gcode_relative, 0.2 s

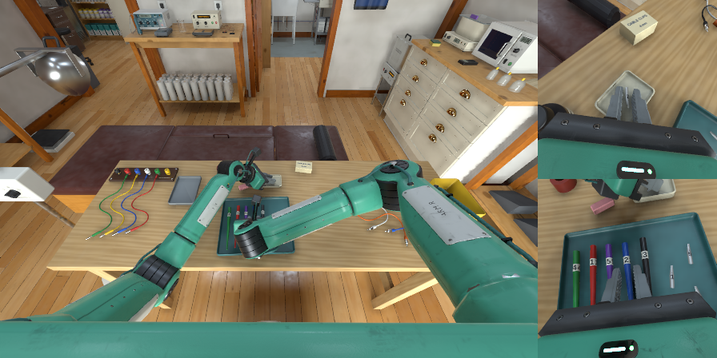R 508 54 20, 69 5 -72, 7 -100 0, 20. L 697 -6 19, 39 -65 -65, -86 -51 0, 16. Camera 134 1 659, 66 0 -75, 0 -100 0

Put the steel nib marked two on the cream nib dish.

T1 G91 G1 X0.0 Y0.0 Z0.0 A0.0 B0.0 C0.0 S24.9
T2 G91 G1 X0.0 Y0.0 Z0.0 A0.0 B0.0 C0.0 S20.2
